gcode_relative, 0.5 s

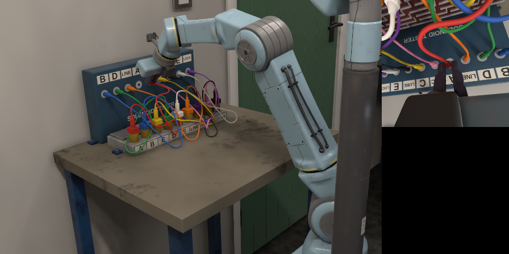R 667 10 173, 64 1 -77, -1 100 0, 11. Camera -374 836 504, 69 -64 -34, -70 -72 -5

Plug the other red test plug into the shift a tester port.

G91 G1 X11.6 Y-0.7 Z-6.8 A0.1 B-0.1 C0.1 S0.0
